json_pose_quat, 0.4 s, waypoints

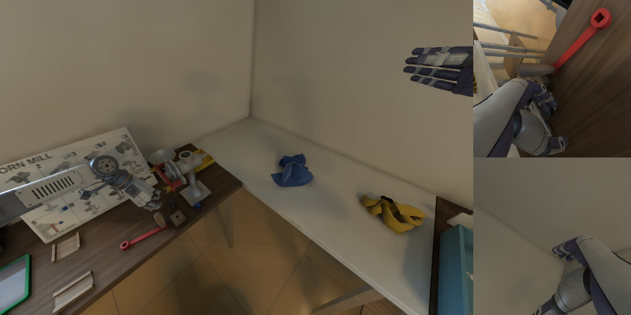R 483 -368 572, 64 77 -2, 77 -64 -4, 96, tips 15 -12 123, 21 106 124, 4 106 125, -13 107 122, -28 104 102. L 534 332 70, 53 -10 -84, 65 68 33, 47, tips 15 -16 125, 23 -78 125, 6 -78 126, -10 -40 66, -22 -39 60. Head -2 40. Camera 135 -2 619, 76 -2 -64, -3 -100 0
{"right": {"position": [0.483, -0.368, 0.572], "rotation": [0.312, -0.653, -0.289, -0.627], "gripper": 0.096, "thumb": [0.015, -0.012, 0.123], "index": [0.021, 0.106, 0.124], "middle": [0.004, 0.106, 0.125], "ring": [-0.013, 0.107, 0.122], "little": [-0.028, 0.104, 0.102]}, "left": {"position": [0.534, 0.332, 0.070], "rotation": [0.276, 0.395, 0.874, 0.066], "gripper": 0.047, "thumb": [0.015, -0.016, 0.125], "index": [0.023, -0.078, 0.125], "middle": [0.006, -0.078, 0.126], "ring": [-0.010, -0.040, 0.066], "little": [-0.022, -0.039, 0.060]}, "head": [-0.027, 0.699]}

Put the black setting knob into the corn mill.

{"left": {"position": [0.531, 0.279, 0.067], "rotation": [0.246, 0.267, 0.929, -0.070], "index": [0.023, -0.078, 0.126], "little": [-0.021, -0.039, 0.060]}}
